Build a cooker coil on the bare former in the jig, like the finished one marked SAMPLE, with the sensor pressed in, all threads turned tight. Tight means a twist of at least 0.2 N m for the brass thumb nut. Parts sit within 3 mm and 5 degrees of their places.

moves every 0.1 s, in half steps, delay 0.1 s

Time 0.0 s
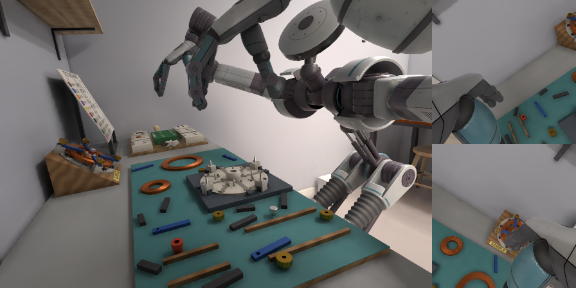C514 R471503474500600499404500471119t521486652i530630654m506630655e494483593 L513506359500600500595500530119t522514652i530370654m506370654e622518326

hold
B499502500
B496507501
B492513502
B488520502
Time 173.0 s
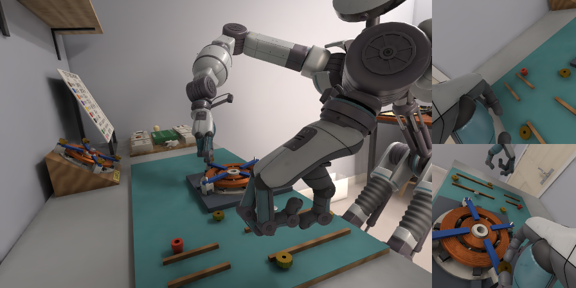C514 R492561438500600500481500402008t524538632i527578635m509556578e531448553 L525557329500600500598500517019t524469633i525414635m509446593e659485299

R498502502500530502500e519446466
R500504502502528502500e511470482
R500504502502528500500e505488493
R500504502500530500500e503492495
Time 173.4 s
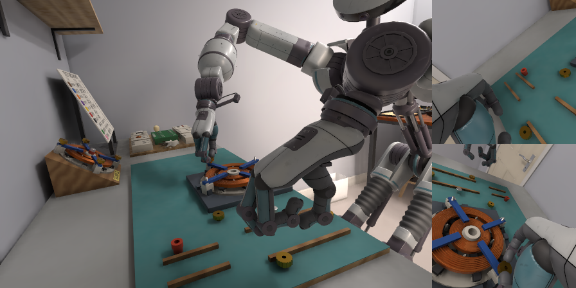C514 R492561438500600500461500408008t524538632i527578635m509556578e534441549 L525557329500600500598500517019t524469633i525414635m509446593e659485299

R500504502500532502500e501502504
R500504502502534502500e491524520
R500504502502534500500e485544529
R500504502500534500500e481556534
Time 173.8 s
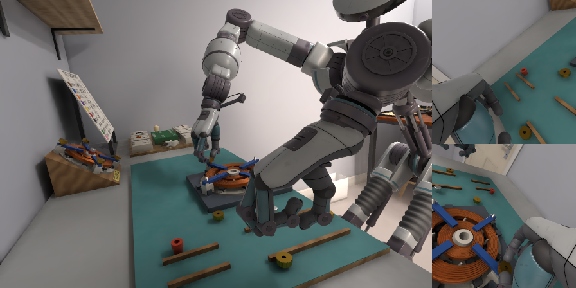C514 R492561438500600500440500420008t524538632i527578635m509556578e533445553 L525557329500600500598500517019t524469633i525414635m509446593e659485299

R500504502500534502500e482554527
R500504502500538502500e480560524
R500504502502556502500e475562506
R500504502502576500500
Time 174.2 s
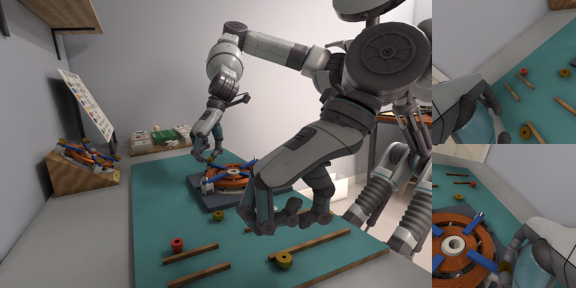C514 R492561438500600500421500439008t524538632i527578635m509556578e529456557 L525557329500600500598500517019t524469633i525414635m509446593e659485299

R502504502502590500500
R502504502502604502500e475492401
R502504502504616501500e477484376
R502504500504620501500
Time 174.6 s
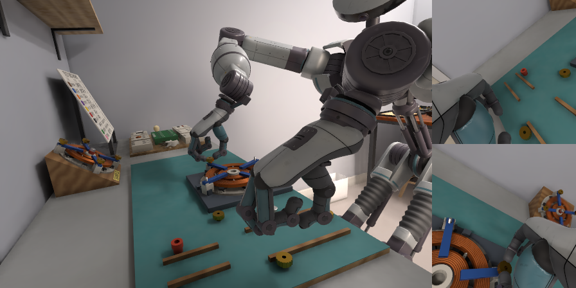C514 R493561438501600498400501503008t524538632i527577635m509556578e524456540 L525556330500600500598500517019t524469633i525414635m509446593e659485299

R502504500506620501500e481508375
R502504500506620499500e485516387
R502504498506612499500e490520402
R502502498506590499500t503509497e497510421
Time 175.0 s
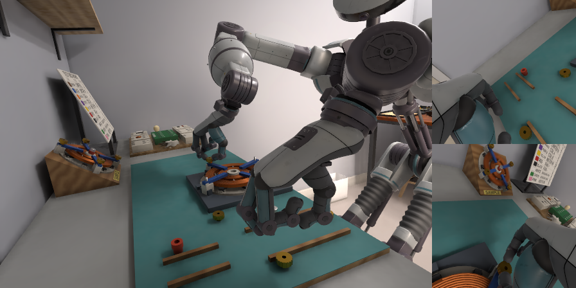C514 R493561438500600498437501577009t524537632i527577635m509556578e520459519 L525557329500600500598500517019t524469633i525414635m509446593e659485299

R500502498504560499500
R500502500502530498500
R500502502502510498500
hold
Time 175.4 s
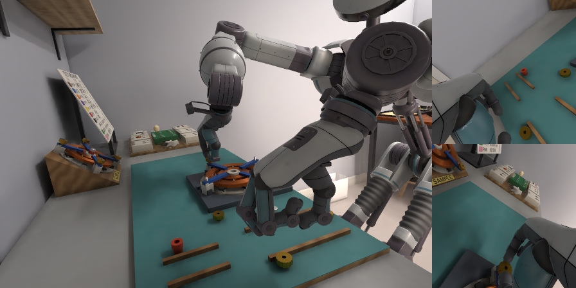C514 R494561438499600499469501595008t524537632i527577635m509556578e520460513 L525557329500600500598500517019t524469633i525414635m509446593e659485299

hold
R498502500502492498500t501505499i500495498
R498502498502482498500t500501500i500499500
R498502500500460498500t500499500i500501500e505486515
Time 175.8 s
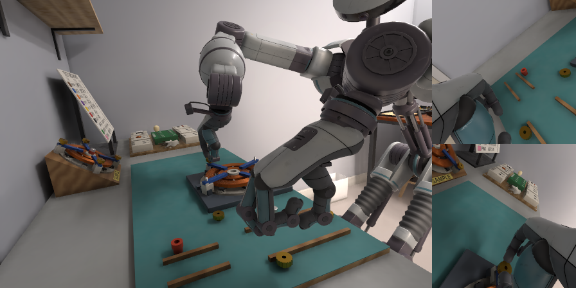C514 R494561438499600500466500594009t524537632i526577635m509556578e520460513 L525557329500600500598500517019t524469633i525414635m509446593e659485299

R498502500500438498500
R498502502500412500500t500498500i500501500e510472559
R499502504500392500500
R499498504498382500500t500498500i500501500e514482609
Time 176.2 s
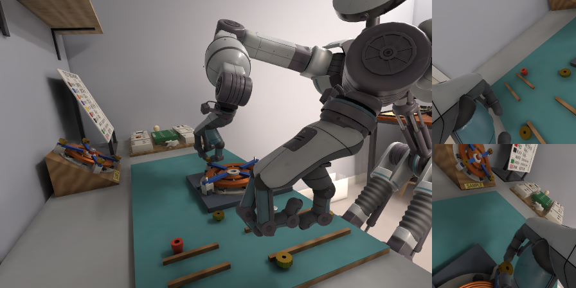C514 R493561438500600501425500566011t525536632i526579635m509556578e522455524 L525557329500600500598500517019t524469633i525414635m509446593e659485299

R499500504498380498500
R498500502498380498500t500499500e518508635
R496502503496382499500i500501500m500500501e523514628
R498498500496394499500t500501500m500499504
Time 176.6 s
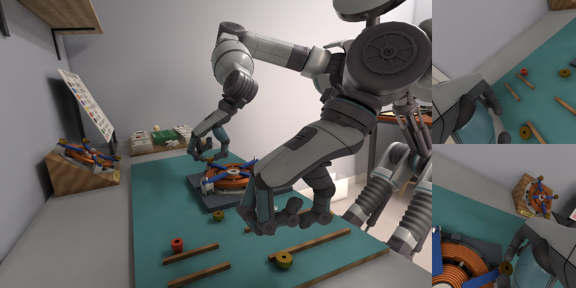C514 R493561438500600502401501487013t525534632i526580635m509556578e526455547 L525557330500600500598500517019t524469633i525414635m509446593e659485299

R498498500496408499500i500501500e520516584
R498500498496418499500m500499505e517502556
R498500498496434499500m500499505e516482526
R498498498496446499500m500500505
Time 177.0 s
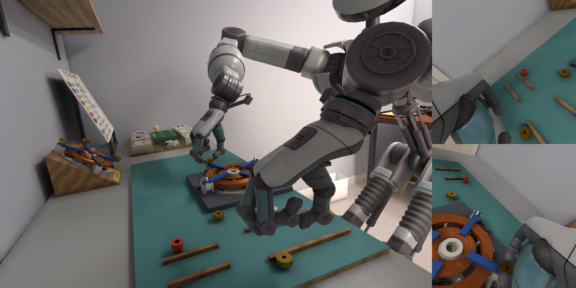C514 R492561438499600502429501430012t525535632i526581635m509554583e530455558 L525557330500600500598500517019t524469633i525414635m509446593e659485299

R498498498498452498500
R496498499498454498500t500500501m500500504e497526521
R498500498498454498500i499501500e488566536
R498502500498452498500e481602546
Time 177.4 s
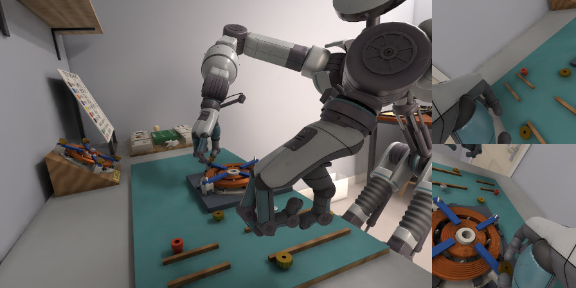C514 R492561438499600501457501410012t525535633i526581635m509554589e529459562 L525557329500600500598500517019t524469633i525414635m509446593e659485299

R498500498498450498500t499500500e480614538
R498500498498448498500e482610527
R500500498500448498500
R500500498500446498500
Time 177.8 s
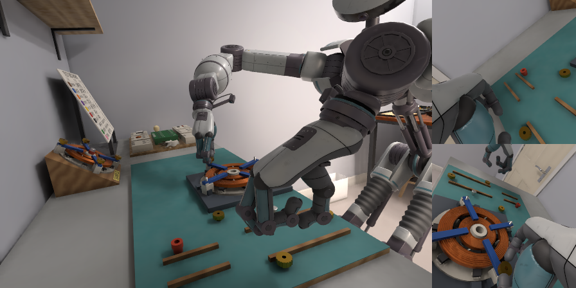C514 R492561437499600500492500400013t524534633i526582635m509554590e526479567 L525557330500600500598500517019t524469633i525414635m509446593e659485299

R502500498500434498500e479556473
R502502498500424498500
R501500496500416498500e471544438
R501500496502404498500m500500502
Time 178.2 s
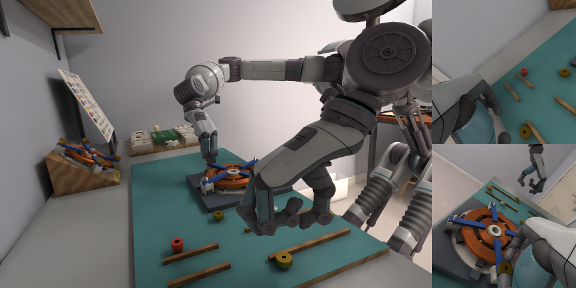C514 R492561437499600500539500408013t524534633i526582635m509554590e521490560 L525557329500600500598500517019t524469633i525414635m509446593e659485299

R501498496502390498500e466528392
R504502497502384498500m500500502e467518378
R504500497504380499500e475504374
R506500499504380499500e484482377
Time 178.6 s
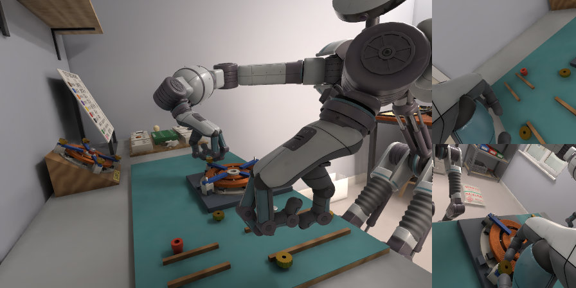C514 R492561437499600498593500462013t524534633i526582635m509554592e515495539 L525557329500600500598500517019t524469633i525414635m509446593e659485299

R506498499504380499500m500500501
R504498499504380501500e496478401
R504502501504380501500e499480419
R502498502505380503500e506446436
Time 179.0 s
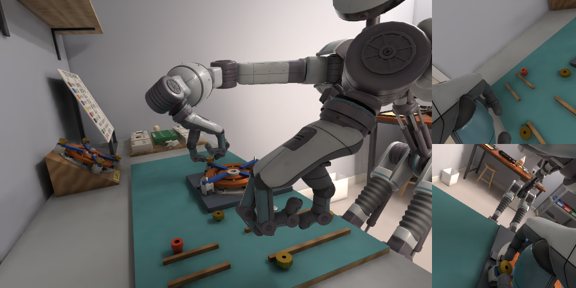C514 R493562437500600498589501546013t524534633i526582635m509554593e513491520 L525557329500600500598499517019t524469633i525414635m509446593e659485299

R502496502505388503500e508432452
R503494504504410501500e512422465
R503502504504436501500
R498496502502466502500
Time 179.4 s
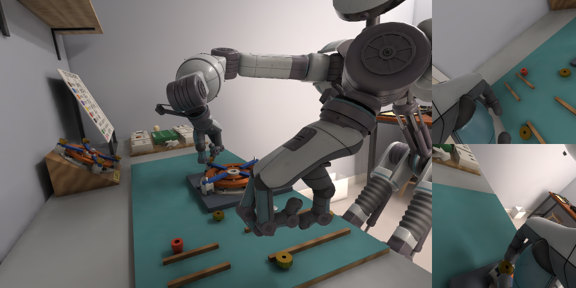C514 R494561437501600499536500593013t524534633i526582635m509554593e515478513 L525557329500600500598500517019t524469633i525414635m509446593e659485299

hold
hold
hold
Rt500502500i500497500
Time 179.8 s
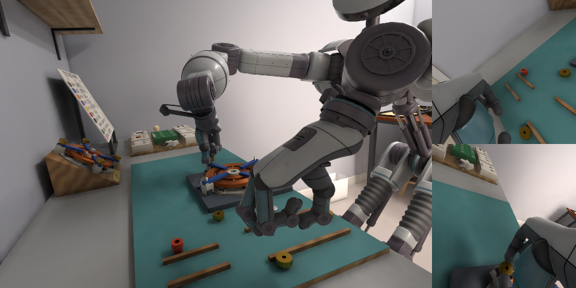C514 R494561438500600500527500596013t524534633i526582635m509554593e515478513 L525557330500600500598500517019t524469633i525414635m509446593e659485299

R500498498500504500500t501505500i501495500
R500500498500508500500i501495500
R500500500500514500500t500499500i500499500e501496496
R500500500500532500500t500501499i500497498m500500499 Le500502500
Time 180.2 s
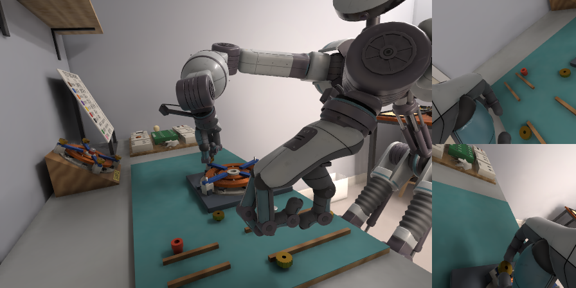C514 R494561437500600500531500595009t524537634i526579636m509554593e515478512 L525557329500600500598500517019t524469633i525414635m509446593e659485299

R500500498500556500500t501505497i501493496m500500496
R495498497500586500500t501510496i501491496
R496506499500608500500t501507498i501493497m500500496e493532532 Le500500500
R495506497500618500500t501507498i501492498m500500496e494520550
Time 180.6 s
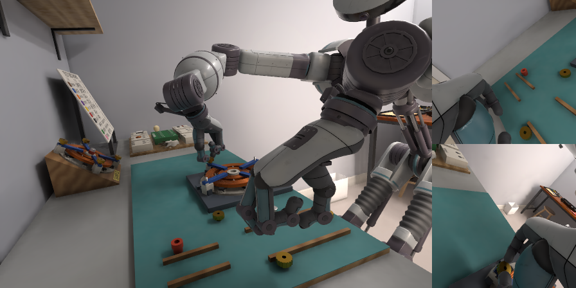C514 R494560437499600500571500570008t524538632i526578634m509554589e515481515 L525557329500600500598500517019t524469633i525414635m509446593e659485299

R496506499500620498500t501508498i501492497m500500496
R496506499498620498500t501508497i501491497m500500496e501512591
R494506501498620498500m500500496e505504605
R496506501498620500500e515494613
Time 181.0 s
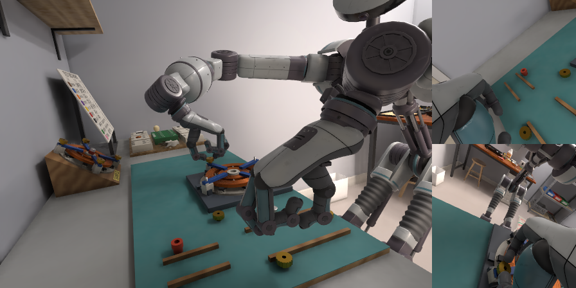C514 R493560437499600501600501492007t524538633i526577635m509554584e515483532 L525557330500600500598500517019t524469633i525414635m509446593e659485299

R496506501498620500500m500500496e522488620 Le500500500
R496506503496618499500e530478617
R496508503496614499500e535462604
R496506503496604501500m500502498e535450579
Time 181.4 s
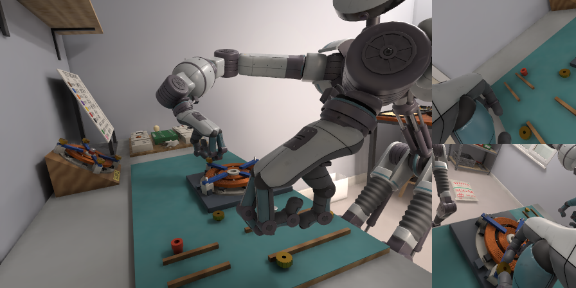C514 R492560437500600502560501420008t524537632i526577634m509554580e521476553 L525557330500600500598500517019t524469633i525414635m509446593e659485299

R498506502496592501500e536434555
R498508502496582501500
R500508502498560500500
R500508502498540502500e522428484
